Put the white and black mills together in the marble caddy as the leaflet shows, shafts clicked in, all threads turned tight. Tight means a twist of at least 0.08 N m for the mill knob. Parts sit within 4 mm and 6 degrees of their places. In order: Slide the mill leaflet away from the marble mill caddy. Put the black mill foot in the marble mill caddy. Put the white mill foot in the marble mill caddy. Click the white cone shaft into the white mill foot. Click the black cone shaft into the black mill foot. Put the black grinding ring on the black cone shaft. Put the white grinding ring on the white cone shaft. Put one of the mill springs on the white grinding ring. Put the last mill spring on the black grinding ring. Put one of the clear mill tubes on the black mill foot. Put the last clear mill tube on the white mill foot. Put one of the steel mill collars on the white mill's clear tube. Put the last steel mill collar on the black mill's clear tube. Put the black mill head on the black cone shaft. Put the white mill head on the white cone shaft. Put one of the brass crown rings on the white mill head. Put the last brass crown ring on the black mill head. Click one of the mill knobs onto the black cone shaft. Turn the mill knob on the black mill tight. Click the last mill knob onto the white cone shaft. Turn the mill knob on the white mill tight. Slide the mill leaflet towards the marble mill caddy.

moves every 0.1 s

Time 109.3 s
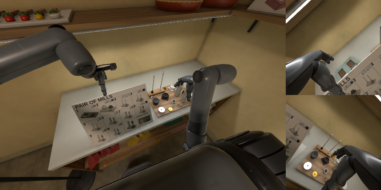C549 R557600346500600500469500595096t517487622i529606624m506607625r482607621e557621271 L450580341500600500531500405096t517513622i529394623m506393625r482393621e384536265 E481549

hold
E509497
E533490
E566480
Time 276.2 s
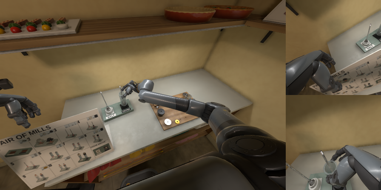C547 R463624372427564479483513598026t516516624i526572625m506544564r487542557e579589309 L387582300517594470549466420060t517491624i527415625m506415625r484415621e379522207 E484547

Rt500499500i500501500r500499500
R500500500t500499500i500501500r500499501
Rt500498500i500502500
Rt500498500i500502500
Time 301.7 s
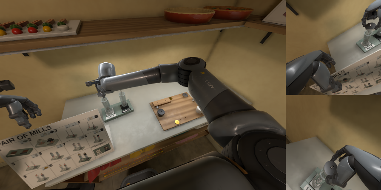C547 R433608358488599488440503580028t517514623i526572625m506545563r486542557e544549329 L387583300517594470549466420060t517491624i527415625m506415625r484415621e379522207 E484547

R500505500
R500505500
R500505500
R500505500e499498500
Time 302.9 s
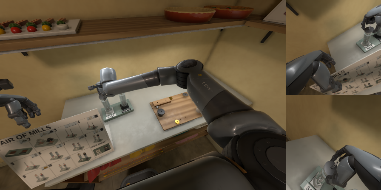C547 R433615358488599488440503580028t517514623i526572625m506545563r486542557e543551329 L387582300517594470550466420060t517491624i527415625m506415625r484415621e379522207 E484547

R500505500
R500505500
R500504500
R500503500
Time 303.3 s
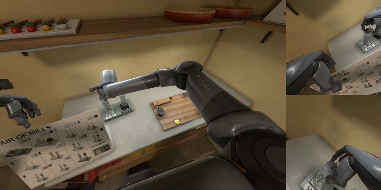C547 R433617358488599488440503580028t517514623i526572625m506545563r486542557e542553329 L387582300517594470549466420060t517491624i527415625m506415625r484415621e379522207 E484547

R500503500
R500504500
R500503500
R500503500
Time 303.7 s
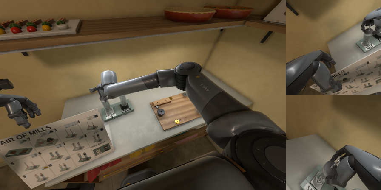C547 R433618359488599488440502580028t517514623i526572625m506545563r486542557e542553329 L387582300517594470549466420060t517491624i527415625m506415625r484415621e379522207 E484547

R500500500
hold
hold
hold
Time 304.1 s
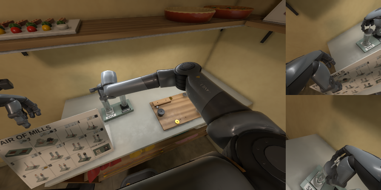C547 R433618358488599488440503580028t517514623i526572625m506545563r486542557e542553329 L387582300517594470549466420060t517491624i527415625m506415625r484415621e379522207 E484547

hold
hold
R500499500
R500497500
R500495500
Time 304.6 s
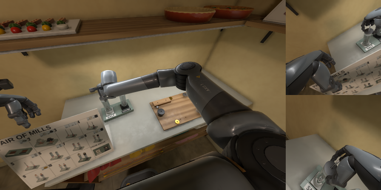C547 R433618358488599488440503580028t517514623i526572625m506545563r486542557e542553329 L388582300517594470549466420060t517491624i527415625m506415625r484415621e379522207 E484547

R499496500
hold
R500501499
R500502500
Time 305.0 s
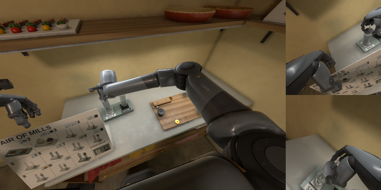C547 R433617358488599488440502580028t517514623i526572625m506545563r486542557e542553329 L387582300517594470549466420060t517491624i527415625m506415625r484415621e379522207 E484547

R500503500
R500503500
R500503500
R500502500
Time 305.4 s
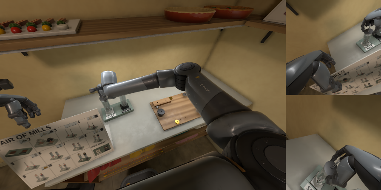C547 R433619358488599488440503580028t517514623i526572625m506545563r486542557e542554329 L387582300517594470549466420060t517491624i527415625m506415625r484415621e379522207 E484547

R500502500
R500503500
R501503499
R502503498
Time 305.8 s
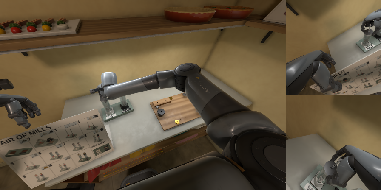C547 R433620358488599488440502580028t517514623i526572625m506545563r486542557e542554329 L387582300517594470549466420060t517491624i527415625m506415625r484415621e379522207 E484547

hold
hold
Rt501511499i499489497
R500500500t501505500i500495499
Rt501500500i500500501
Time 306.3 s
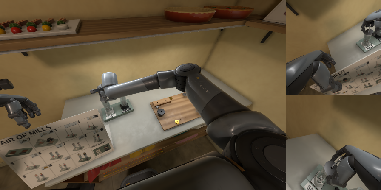C547 R433620358488599488440502580028t517514623i526572625m506545563r486542557e543555329 L387582300517594470549466420060t517491624i527415625m506415625r484415621e379522207 E484547

Rt500499500i500501500
Rt500498500i500501500
Rt500498500i500502500
Rt500497500i500503500
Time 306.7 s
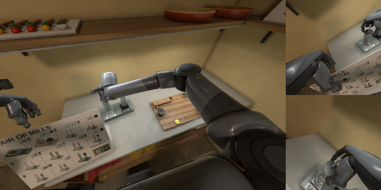C547 R433620358488599488440503580032t517512623i526575626m506545563r486542557e543555329 L388582300517594470549466420060t517491624i527415625m506415625r484415621e379522207 E484547

R500499500t500493500i501511499m500499505r500499504
Rt500495500i501509499m500500506r500498506
Rt500499500m500500506r500498507
Ri500501500m500500506r500499505
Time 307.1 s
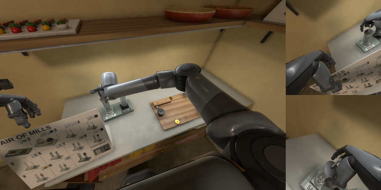C547 R433620358488599488440502580041t517507623i527584625m506545569r487540562e542555329 L387582300517594470549466420060t517491624i527415625m506415625r484415621e379522207 E484547

R502497502m500499505r500500504
R505492505m500499504
R508485508m500500502
R512479509
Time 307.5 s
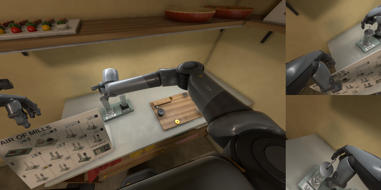C547 R436615361488599488440502580040t517508623i527584625m506544574r487540566e544553329 L388582300517594470549466420060t517491624i527415625m506415625r484415621e379522207 E484547

R520476512499502499500
R530475515499504499500e525482501 Le500500500
R540478517500507500500t500499500i500501500e534483499
R547486519500509500500e538489497
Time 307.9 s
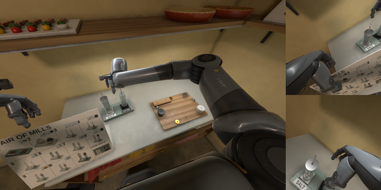C547 R450606368487599489446503584040t517508623i527585625m506544575r487540566e556546329 L388582300517594470549466420060t517491624i527415625m506415625r484415621e379522207 E484547

R550493519500510500500e538493494 Le500500500
R551499519500511500500e536495492
R550504518500512500500e535497490
R550506517500512500500
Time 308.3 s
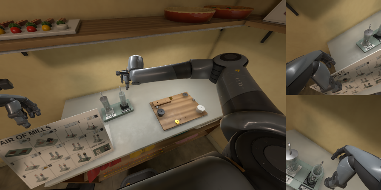C547 R472605376485598491462502592041t517507623i527585625m506544575r487540566e572543326 L388582300517594470549466420060t517491624i527415625m506415625r484415621e379521207 E484547

R550511516499512499500
R550512516500512499500
R550515515500512499500
R550516515500512500500e525500486
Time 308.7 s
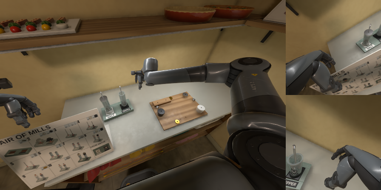C547 R494611383484599494479503598041t517507623i527585625m506544575r487540566e585544320 L387582300517594470549466420060t517491624i527415625m506415625r484415621e379522207 E484547

R549517514500512500500
R549518513500511500500
R549519512500511500500
R549519511500512500500
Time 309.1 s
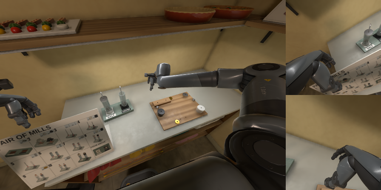C547 R516619389483599497497503600041t517507623i527585625m506544575r487540566e594546314 L387582300517594470549466420060t517491624i527415625m506415625r484415621e379522207 E484547

R549519510500511500500e515500487
R549519510500511500500e514498488
R550518510500511500500
R550518509500510500500
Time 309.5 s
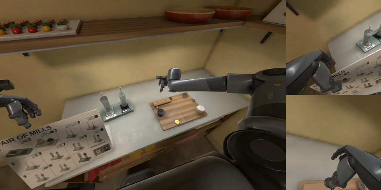C547 R538628393483598499514503599041t517507623i527585625m506544575r487540566e601547308 L387583300517594470550466420060t517491624i527415625m506415625r484415621e379522207 E484547

R550518508500510500500
R550517508500510500500
R551516508500510500500
R550516508500509500500
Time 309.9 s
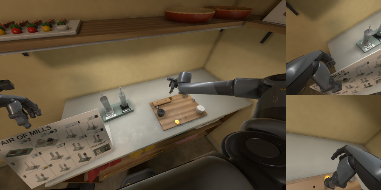C547 R560636397482598502528504596041t517507623i527585625m506544575r487540566e605548303 L387583300517594470549466420060t517491624i527415625m506415625r484415621e379522207 E484547

R550515508500509500500e505502494
R551515508500510500500e503501497
R550515508501510500500
R550515508501510500500
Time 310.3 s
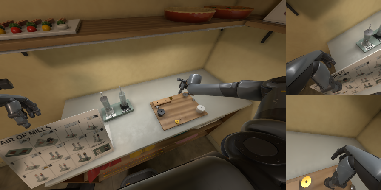C547 R583642401482598505542503591041t517507623i527585625m506544575r487540566e607549301 L387582300517594470549466420060t517491624i527415625m506415625r484415621e379522207 E484547

R547516507500510500500
R542514507500509499500
R533513505500507499500
R521511504500505500500
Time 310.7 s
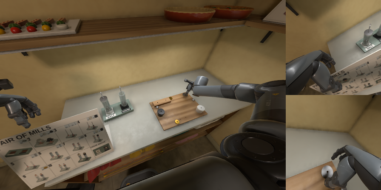C547 R599649403483598506553504585041t517507623i527585625m506544575r487540566e606553302 L387582300517594470550466420060t517491624i527415625m506415625r484415621e379522207 E484547

R511507502
R504502501500501499500
hold
hold
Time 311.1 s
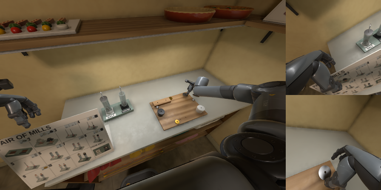C547 R601650404484598506555504584041t517507623i527585625m506544575r487540566e605555303 L387582300517594470550466420060t517491624i527415625m506415625r484415621e379522207 E484547

R499500500
R499504500t500502500i500498500
R498511499t500506500i499494500m500500499r500500499
R498515499t500502500i500498500m500500501r500500501
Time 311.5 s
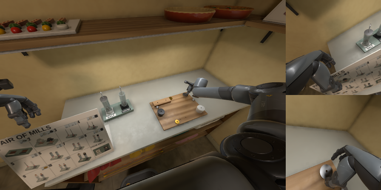C547 R601653404484599506554504584036t517511623i527582625m506544574r487540566e605556303 L387582300517594470549466420060t517491624i527415625m506415625r484415621e379522207 E484547

R498517499m500500501r500500501
R497516500e495510503
R498514500e495508503
R498510501t500504500i499495500e495506504
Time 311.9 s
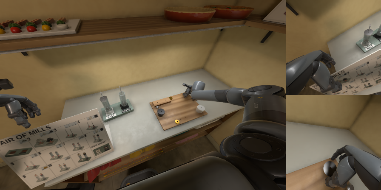C547 R600659404484599506554503584037t517510623i527583625m506544575r487540567e602561305 L387582300517594470549466420060t517491624i527415625m506415625r484415621e379522207 E484547

R500506500
Rt500504500i499495500
Rt500503500i499495500
Rt500503500i499495500
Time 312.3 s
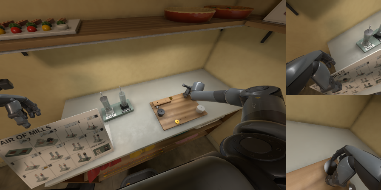C547 R600661404484598506554503584029t517514623i526576625m506544575r487540567e602562305 L387582300517594470550466420060t517491624i527415625m506415625r484415621e379522207 E484547

Rt500504500i499495500
Rt500502500i500498499m500500499r500500499
Rt501506500i500494499m500500498r500500498
Rt501510499i499491498m500500497r500500497
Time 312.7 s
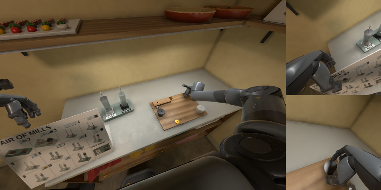C547 R600661404484599506554503584028t517515623i526574625m506544574r487540566e602562305 L387582300517594470549466420060t517491624i527415625m506415625r484415621e379522207 E484547

R499496500m500500497r500500497
R498489499t501511499i499489498m500500497r500500497
R490484499501498500500m500500497r500500497
R477482497501495500500m500500497r500500497
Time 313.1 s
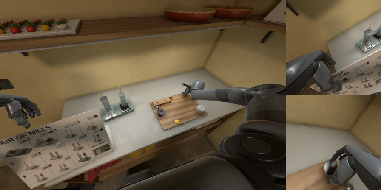C547 R596656403484598507553503585027t516516623i526574625m506544570r487540562e603559304 L387582300517594470549466420060t517491624i527415625m506415625r484415621e379522207 E484547

R466481495500492500500m500500497r500500497
R458481495500490500500
R453481495500490500500t502511499m500500497r500501497
R452481494499490500500e499488502
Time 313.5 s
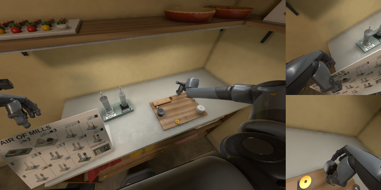C547 R578647401483599505540502592027t516516623i526574625m506544566r487541558e605554303 L387582300517594470549466420060t517491624i527415625m506415625r484415621e379522207 E484547

R452481494499490501500m500500497e497489505
R453481494500490501500r500501499e497492505
R453480494500491500500e496494505
R453479494500491500500e495494506
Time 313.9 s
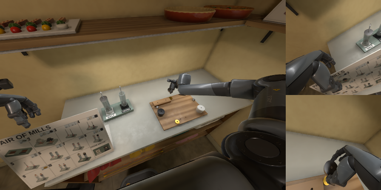C547 R556638398483598502526503596027t516516624i526574625m506544564r487542557e604550305 L387582300517594470549466420060t517491624i527415625m506415625r484415621e379522207 E484547

R452479494500491500500e493495508
R453480493499491500500e492495510
R453479493499491501500e491493510
R454479491500491500500
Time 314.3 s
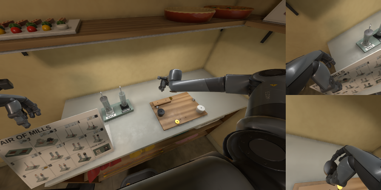C547 R538631395482598499514503599027t516516624i526574625m506544564r487542557e600548309 L387582300517594470550466420060t517491624i527415625m506415625r484415621e379522207 E484547

R454478490500492500500
R455478489500492501500
R455477488500491501500
R455478487500491500500
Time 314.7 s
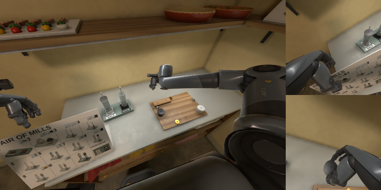C547 R518621390482598497501503600027t516516624i526574625m506544564r487542557e596547313 L387582300517594470550466420060t517491624i527415625m506415625r484415621e379522207 E484547

R455477487500491500500e483493512
R455477486499492500500e481492513
R455477485500492500500e482493512
R456477485500491500500
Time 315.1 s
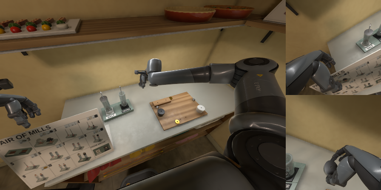C547 R496610383483598495487503599027t516516624i526574625m506544564r487542557e588544318 L388582300517594470549466420060t517491624i527415625m506415625r484415621e379522207 E484547

R456476486500491500500
R456477486500492500500
R459478486500493500500
R463480488500493500500e478492509
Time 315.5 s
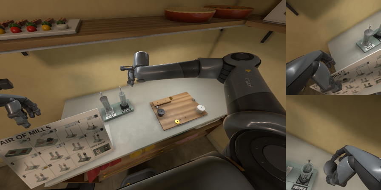C547 R478600377484598493475503597027t516516624i526574625m506544564r487542557e578542323 L387582300517594470550466420060t517491624i527415625m506415625r484415621e379522207 E484547

R471486490500494500500t503511499m500501499r500501499
R480492492
R488496495500499501500
hold
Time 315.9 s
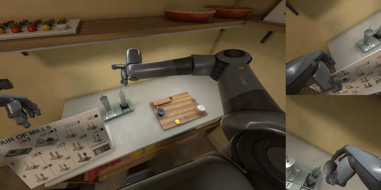C547 R470597374484598492471503596027t517516624i526574625m506545563r486543556e572540326 L388582300517594470549466420060t517491624i527415625m506415625r484415621e379522207 E484547

hold
hold
hold
hold
R499500499
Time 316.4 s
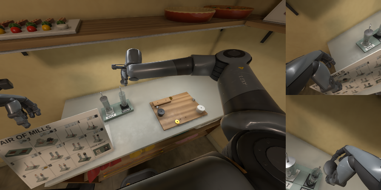C547 R470597375484598492471503596027t517516624i526574625m506545563r486543556e572540326 L388582300517594470549466420060t517491624i527415625m506415625r484415621e379522207 E484547

R497500498
R495501498
R495501498
R495501498
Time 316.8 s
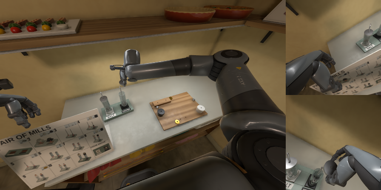C547 R468597374484598492471503596027t517516624i526574625m506545563r486543556e570541326 L387582300517594470549466420060t517491624i527415625m506415625r484415621e379522207 E484547

R495500497
R495500497
R495501498
R495501498
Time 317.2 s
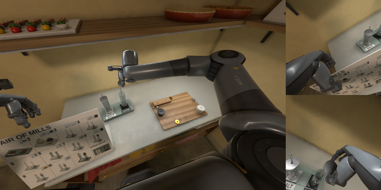C547 R465598373484598492471503596027t517516624i526574625m506545563r486543556e568541327 L387582300517594470549466420060t517491624i527415625m506415625r484415621e379522207 E484547

R495501498
R495500498
R495500498
R496501497
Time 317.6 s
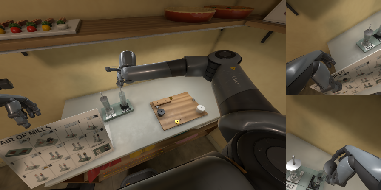C547 R463598372484598492471503596027t517516624i526574625m506545563r486543556e566542327 L387582300517594470549466420060t517491624i527415625m506415625r484415621e379522207 E484547

R496501497
R497502498
R498502500
R500503500
